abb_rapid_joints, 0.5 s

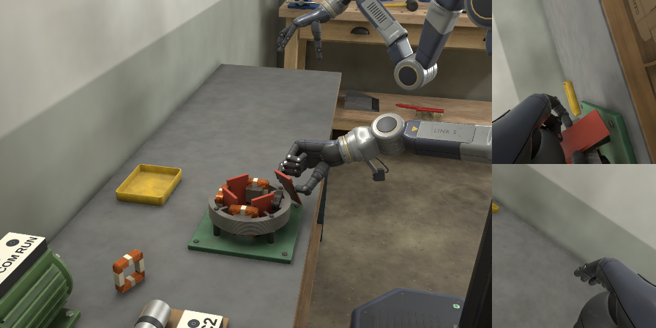R joints 44 24 -13 106 39 -92 -20, 487 -314 1002, 13 19 -97, 98 14 16, 96, tips 15 -12 123, 21 106 124, 4 106 125, -13 107 122, -28 104 102. L joints -38 -28 20 109 -47 -31 -9, 432 256 865, 57 67 -48, -75 66 3, 22, tips 17 -21 107, 17 -72 107, 6 -45 65, -10 -42 57, -22 -41 52. Torso joints 638. Base. Camera 307 1178 1394, 20 -87 -46, -97 -23 1
T_ROB_R: MoveAbsJ [43.5,24.2,-13.1,106.0,38.6,-92.1,-20.4], vmax, fine, tool0;
T_ROB_R: g_MoveTo 96.0;
T_ROB_R: Set_thumb [14.9,-11.9,123.1];
T_ROB_R: Set_index [21.1,105.6,124.2];
T_ROB_R: Set_middle [3.9,106.2,125.3];
T_ROB_R: Set_ring [-12.5,106.7,121.6];
T_ROB_R: Set_little [-28.2,104.3,102.2];
T_ROB_L: MoveAbsJ [-38.3,-28.2,19.5,108.9,-47.2,-31.4,-8.7], vmax, fine, tool0;
T_ROB_L: g_MoveTo 22.2;
T_ROB_L: Set_thumb [16.7,-21.1,106.6];
T_ROB_L: Set_index [17.0,-71.9,107.5];
T_ROB_L: Set_middle [6.0,-44.7,64.8];
T_ROB_L: Set_ring [-10.4,-42.4,57.2];
T_ROB_L: Set_little [-21.6,-40.7,52.3];
Set_torso [638.1];
Set_base [0.0,0.0,0.0];

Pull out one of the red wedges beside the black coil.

T_ROB_R: MoveAbsJ [43.5,24.3,-13.1,106.0,38.7,-92.1,-20.4], vmax, fine, tool0;
T_ROB_L: MoveAbsJ [-32.4,-28.6,12.2,99.8,-94.7,-31.2,25.2], vmax, fine, tool0;
T_ROB_L: g_MoveTo 7.0;
T_ROB_L: Set_thumb [16.4,-24.2,105.1];
T_ROB_L: Set_index [17.7,-68.2,106.9];
T_ROB_L: Set_middle [6.0,-44.8,64.8];
T_ROB_L: Set_ring [-10.6,-42.7,57.0];
T_ROB_L: Set_little [-21.2,-40.6,52.2];
Set_base [0.0,-0.2,0.0];
